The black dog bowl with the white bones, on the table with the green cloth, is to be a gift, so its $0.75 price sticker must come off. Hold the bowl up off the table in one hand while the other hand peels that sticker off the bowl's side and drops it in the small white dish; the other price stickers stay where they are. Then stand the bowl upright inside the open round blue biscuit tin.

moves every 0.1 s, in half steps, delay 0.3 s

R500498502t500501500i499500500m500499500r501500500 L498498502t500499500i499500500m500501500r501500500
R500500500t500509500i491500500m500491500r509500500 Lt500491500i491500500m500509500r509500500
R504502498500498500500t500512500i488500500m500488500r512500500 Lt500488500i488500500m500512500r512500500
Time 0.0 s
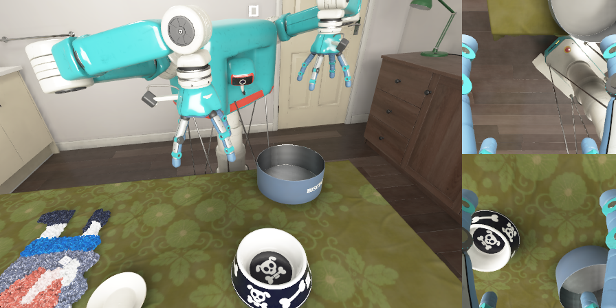C531 R484556356500600500565501576126t500427623i572500623m500572623r428500623e415517374 L566547428500600499435499424126t500573623i573500623m500427623r427500623e600505491

R511508495498494500500t500511499i489500499m500489499r511500499 Lt500489500i489500500m500511500r511500500
R515514490498490500500t500508499i490500499m500490499r510500499 L500496500t500492500i489500500m500511500r511500500
R520522486498488498500t500506500i489500500m500489500r511500500 Lt500494500i489500500m500511500r511500500
R524524484496486498500t500505500i488500500m500488500r512500500 Lt500495500i489500500m500511500r511500500
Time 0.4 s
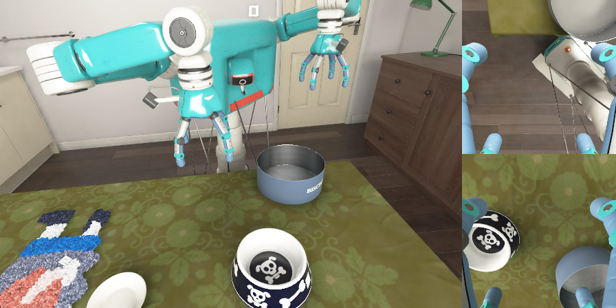C531 R485557355500600499564501577108t500439623i561500623m500561623r439500623e416519373 L566547428500600499435499424109t500561623i561500623m500439623r439500623e600505491

R526526485496486500500t500505500i488500500m500488500r512500500 Lt500495500i489500500m500511500r511500500
R526526485496484500500t500506500i488500500m500488500r512500500 Lt500494500i489500500m500511500r511500500
R526528483496484498500t500508500i490500500m500490500r510500500 Lt500492500i489500500m500511500r511500500
R526528483496486498500t500509500i495500500m500495500r505500500 Lt500491500i495500500m500505500r505500500
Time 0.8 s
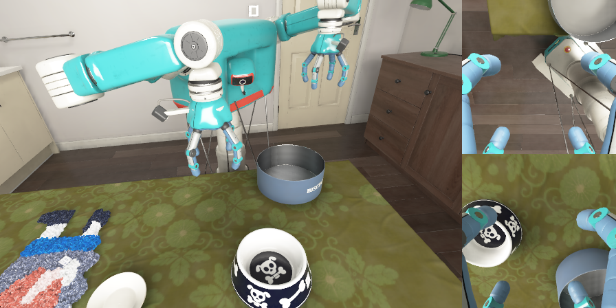C531 R490563352500600497556502583088t500447623i547500623m500547623r453500623e421525370 L566547428500600499435499424089t500554624i548500624m500452624r452500624e600505491

R526526485496486498500t500509500i496500500m500496500r504500500 Lt500491500i495500500m500505500r505500500
R526526485496484498500i499500500m500499500r501500500 Lt500491500
R526526483496484500500t500507499i487500497m500487497r513500497 Lt500497499i492500498m500508498r508500498
R526528483496486500500t500503500i499500500m500499500r501500500 Lt500489497i480500494m500520494r520500494
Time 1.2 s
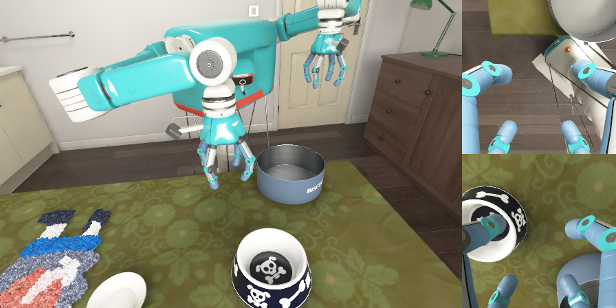C531 R496569348502600495546503588069t500457623i539500623m500539623r461500623e426531368 L566547428500600499435499424069t500543624i539500624m500461624r461500624e599505491

R526528485496486498500t500506500i492500499m500492499r508500499 Lt500498500i501500500m500499500r499500500
R521530488496486498500t500501500i505500501m500505501r495500501
R517532490498488500500i504500501
R513536491498490500500m500505501r495500501 Li504500501m500496501r496500501
